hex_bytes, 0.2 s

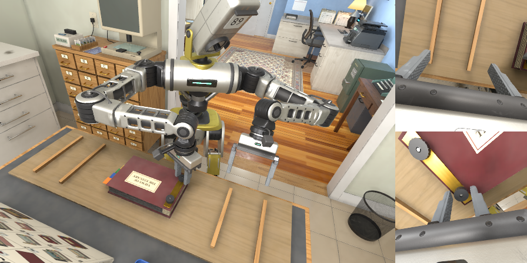R 0 557 499, 0 100 0, -68 0 73, 35. L 202 498 468, -16 90 -41, -93 0 36, 110. Base. Camera 626, 5 59 80, 100 -9 0

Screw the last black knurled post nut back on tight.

8087FE7FF8037FC26CAF5800800800800800800008800800800
